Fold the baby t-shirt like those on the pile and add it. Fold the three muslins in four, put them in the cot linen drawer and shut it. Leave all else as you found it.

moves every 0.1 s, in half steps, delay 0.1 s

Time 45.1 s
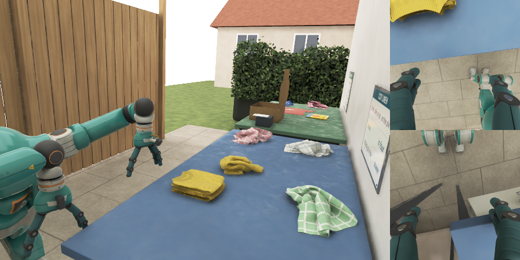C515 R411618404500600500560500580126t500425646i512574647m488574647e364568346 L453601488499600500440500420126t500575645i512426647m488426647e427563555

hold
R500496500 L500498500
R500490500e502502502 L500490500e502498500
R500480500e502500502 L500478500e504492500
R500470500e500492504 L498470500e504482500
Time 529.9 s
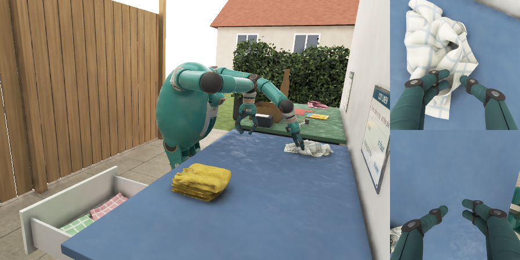C515 R569588586500600500408500540026t500478646i512521647m488521647e517522533 L645608589541591490490493401017t500517646i512482646m488482646e591529658

L501502497i500504500m500504500
Lt500495500i500504500m500504500
Lt500495500i500504500m500504500
Lt500495500i500504500m500504500
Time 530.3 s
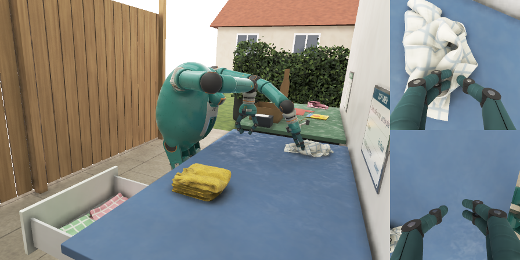C515 R569588586500600500408500540026t500478646i512521647m488521647e517522533 L645609589541591490490493401008t500511646i512486646m488486646e590530657

Lt500495500i500504500m500505500
Lt500495500i500505500m500505500
Lt500495500i500505500m500505500
Li500505500m500505500
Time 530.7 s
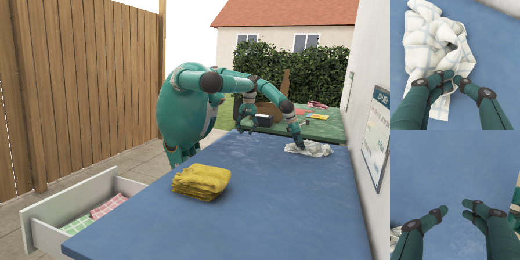C515 R569588586500600500408500540026t500478646i512521647m488521647e517522533 L645609589541591490490493401000t500505646i512491646m488491647e590530657

Li500505500m500506500
Li500505500m500507499
Li500503500m500505499
Lt500487494i500507496m500510495
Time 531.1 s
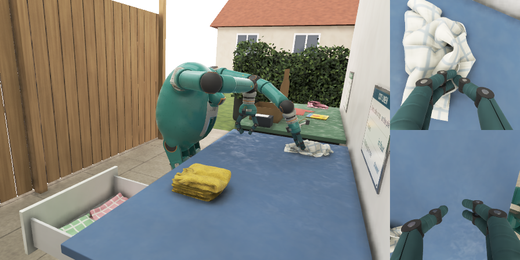C515 R569588586500600500408500540026t500478646i512521647m488521647e517522533 L645609589541591490490493401000t500505647i512496647m488493648e590530657

Lt500479488i500514492m500517491
Lt500473483i500519489m500522488
hold
Li500517491
Lt500477485
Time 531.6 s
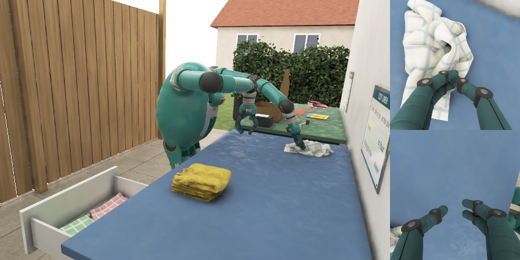C515 R569588586500600500408500540026t500478646i512521647m488521647e517522533 L645609589541591490490493401000t500501645i512499645m488495647e590530657

hold
L501494502
L501488502
L502478504
L502474508
L503468512
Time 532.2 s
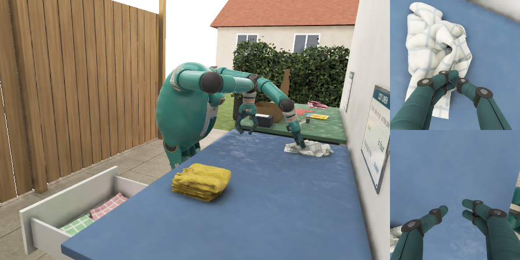C515 R569588586500600500408500540026t500478646i512521647m488521647e517522533 L645605589541591490490493401000t500501645i512499645m488495647e592525659

L501468513498498501500
L502466514495490504500
L502466519493484508500
L505464524493482508500
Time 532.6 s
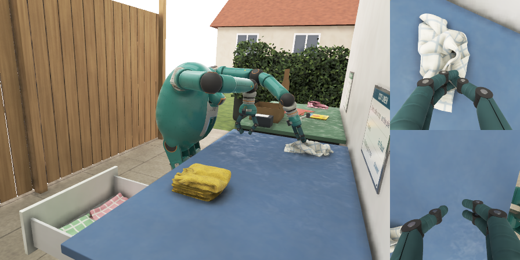C515 R569588586500600500408500540026t500478646i512521647m488521647e517522533 L646598592540591490495491401000t500501645i512499645m488495647e596518664

L505464529493482508500
L504464531493482508500
L505462535493482508500m500519490
L508460540491480509500
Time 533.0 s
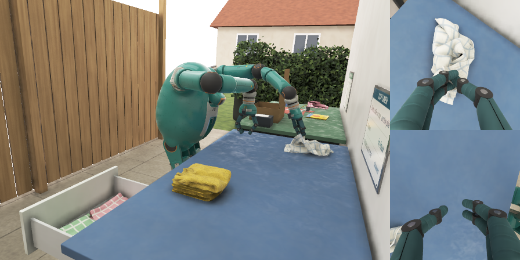C515 R569588586500600500408500540026t500478646i512521647m488521646e517522533 L647590599536593490510485402000t500501645i512499645m488496647e600510671

L509460542491482509500
L506466537494486507500
L504476527495490504500
L501488513499494503500
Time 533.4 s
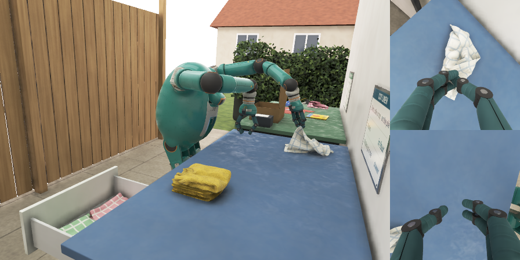C515 R569588586500600500408500540026t500478646i512521647m488521647e516522533 L648581607532594489522481404000t500501645i512499645m488496646e603503680

hold
hold
hold
hold
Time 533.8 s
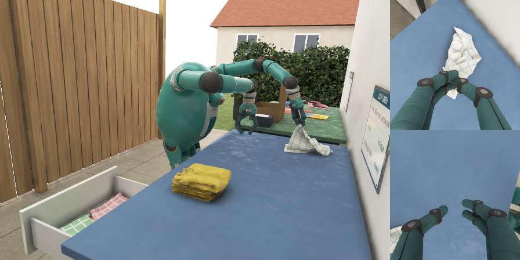C515 R569588586500600500408500540026t500478646i512521647m488521647e517522533 L649580608532594489524481405000t500501645i512499645m488496646e603503680

R506500499500508500500t500496500i500504500m500504500 L502498504498498501500
R513500499500516500500t500494500i500506500m500506500 L503498507498496501500
R520500500500524500500 L503496512498494501500
R527500501500530500500 L505494515499494503500
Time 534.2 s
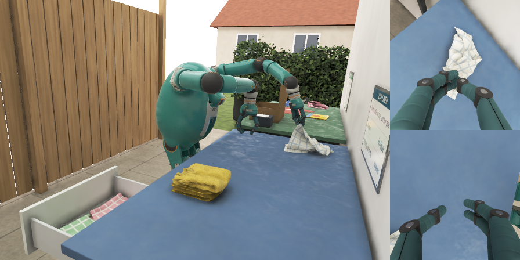C515 R571588586500600500414500550036t500473646i512526647m488526647e518522534 L649580609532594489527480406000t500501645i512499645m488497646e604502682

R529500500500534500500 L508492516497494504500
R527502501500534500500 L505494515497492504500
R527502501500534500500 L505496515497492504500
R529502500500534500500 L505494515497494504500
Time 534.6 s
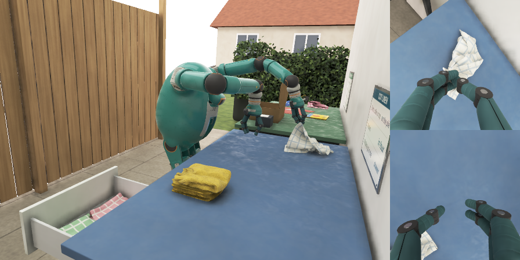C515 R576588586499600500427500568038t500472646i512527647m488527647e521523536 L650579612530595489532479408000t500501645i512499645m488497646e605501684

R529502502499534498500 L505494515497492504500
R529502502499534498500 L506494517497492504500
R528502503500534500500 L506496517499494503500
R528502503500534500500 L505496515499494503500e500490509
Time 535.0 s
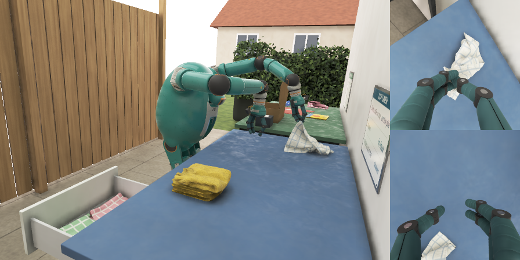C515 R584589587499600500450500587038t500472646i512527647m488527647e527525539 L651577616528595489538478410000t500501645i512499645m488497646e606500688

R530504504500534500500 L505496515497492504500
R530504504500534500500 L504494514497492504500
R530504504500534500500 L505498515497492504500
R529502502501534497500 L505496515497492504500
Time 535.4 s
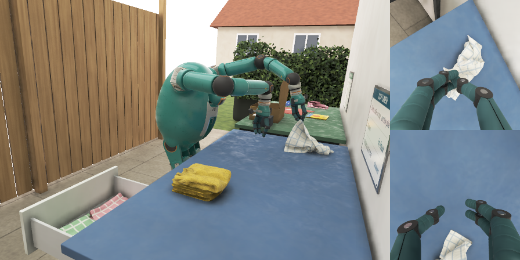C515 R590590587499600500474500597038t500472646i512527647m488527647e531526542 L652576619527596489544478413000t500501645i512499645m488497646e606498691

R529502502501532497500e518498514 L505496515497492504500
R529504504500532500500e521496517 L504496514499494503500
R529504506500534500500 L504496514499494503500
R531506505500534500500 L505498515497492504500
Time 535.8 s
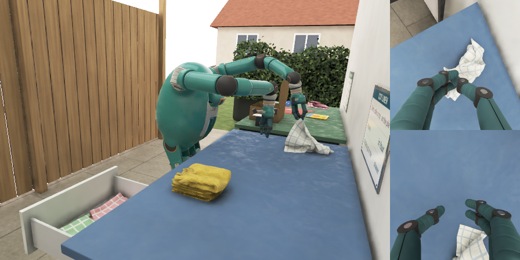C515 R597591588499600500500500600038t500472646i512527647m488527647e536526546 L653576622525596489549477416000t500500645i512498645m488497646e607498693

R532504503500534500500 L505496515497492504500
R531506505500534500500 L504496514500492504500
R529506506499534498500 L504496514500492504500
R529506506499534498500 L504498514499492503500
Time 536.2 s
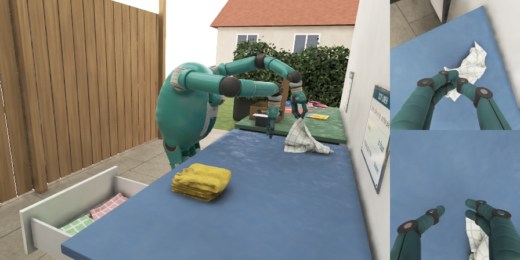C515 R604592589500600500526500597038t500472646i512527647m488527647e540527550 L654575626523597489555478419000t500500645i512498645m488497646e607498695

R532508507500534500500 L502498514499492503500
R532508507500534500500 L502496514497492504500
R532510507500534500500 L504496514497492504500
R532510507500532500500 L504498514499492503500
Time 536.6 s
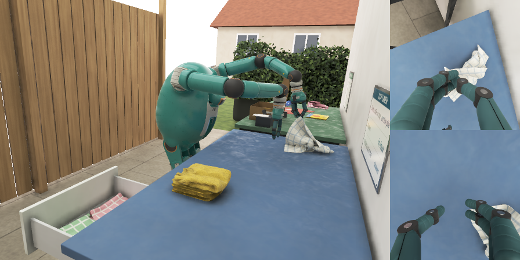C515 R610593590499600500547500588038t500472646i512527647m488527647e544529555 L655574628522597489559478422000t500500645i512498645m488497646e607497697

R532510507499532498500 L504498514499492503500
R532510507499534498500 L504498514499492503500
R533512509502534499500 L504498514499492503500
R533512509502534499500 L504498514497492504500
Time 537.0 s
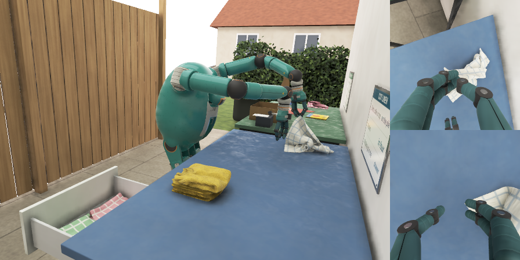C515 R618596592499600500570500571038t500472646i512527647m488527647e550531563 L656573632520597490565479427000t500500645i512498645m488498646e608497700

R533512509500534500500 L504498514497492504500
R531512510499532498500 L501498513499492503500
R526510508499526498500 L501498511499494503500
R518506505500518500500 L502498508499496503500
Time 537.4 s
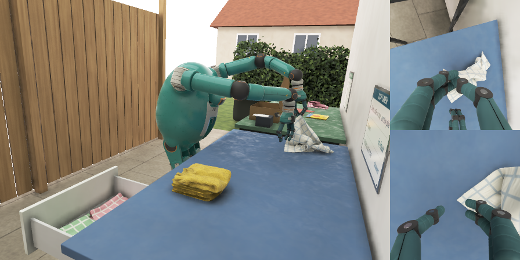C515 R624599594500600500584500554038t500472646i512527647m488527647e553533569 L656573634519598490569479431000t500500645i512498646m488498646e608497702

R510502502500510500500
R503502501
hold
hold
hold
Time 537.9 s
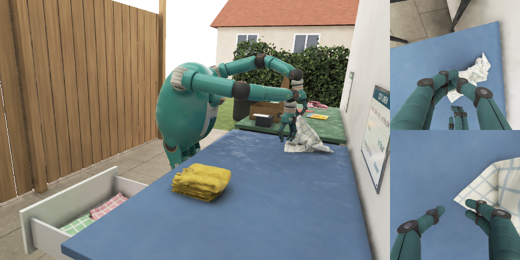C515 R626599595500600500587500549038t500472646i512527647m488527647e555533572 L656573635518598490570480432000t500500645i512498646m488498646e608497703

hold
R523516511500498500500
R543532522
R540538523500496500500
R525536517
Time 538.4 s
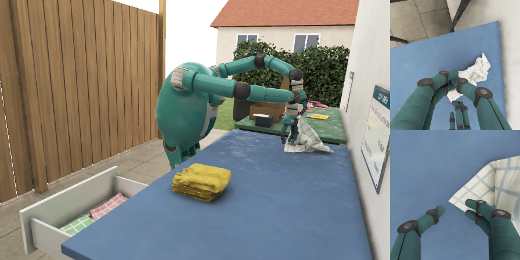C515 R630603597500600501587500549038t500472646i512527647m488527647e558535581 L656573635518598490570480431000t500500645i512498646m488498646e608497702

R512536508
R505534502
R502530499
R503522501
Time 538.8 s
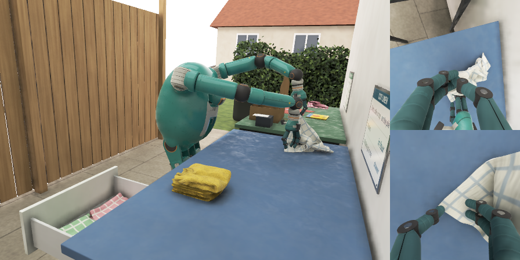C515 R634611599500600500586500550038t500472646i512527647m488527647e561539593 L656573635518598490570480431000t500500645i512498646m488498646e608497703

hold
R500502500
hold
hold
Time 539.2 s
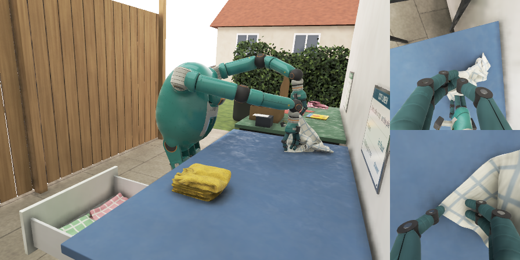C515 R634613599500600500586500551038t500472646i512527647m488527646e561540595 L656573635518598490570480431000t500500645i512498646m488498646e608497703

R499504498t500504500i500496500m500496500
R499506498t500505500i500495500m500495500
Rt500505500
Rt500505500i500495500m500495500
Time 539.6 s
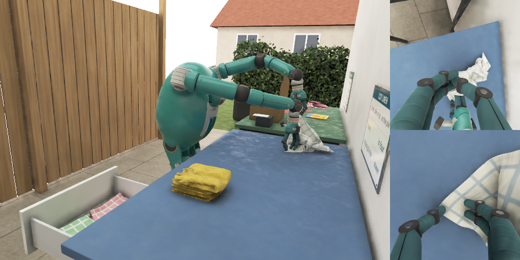C515 R634613599500600500586500551032t500475646i512524646m488524646e561540595 L656573635518598490570480431000t500500645i512498646m488498646e608497703

Rt500505500i500495500m500495500
Rt500505500i500495500
Rt500505500i500495500m500496500
Rt500505500i500495500m500496500
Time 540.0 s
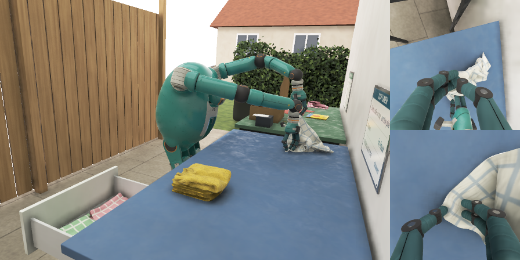C515 R634613599500600500586500551023t500479646i512518646m488519646e561540595 L656573635518598490570480431000t500500645i512498646m488498646e608497703

Rt500506500i500495500m500496500
Ri500495500m500496500
Rt500506500i500495500m500496500
Rt500506500i500495500m500496500
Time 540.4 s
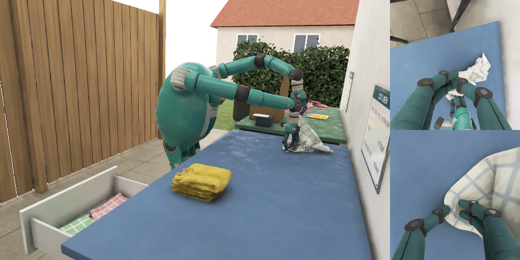C515 R634613599500600500586500551014t500483646i512513646m488515646e561540596 L656573635518598490570480431000t500500645i512498646m488498646e608497703

Rt500506500i500495500m500495500
Rt500506500i500495500m500495500
Rt500506500i500495500m500495500
Rt500506500i500495500m500495500
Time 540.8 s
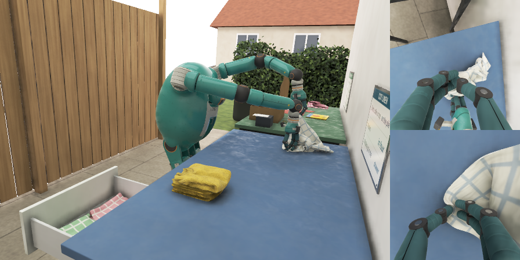C515 R634613599500600500586500551002t500490646i512507647m488509647e561540596 L656573635518598490570480431000t500500645i512498646m488498646e608497703

Rt500506500i500495500m500495500
Rt500506500i500495500m500495500
Rt500506500i500495500m500495500
Rm500494499
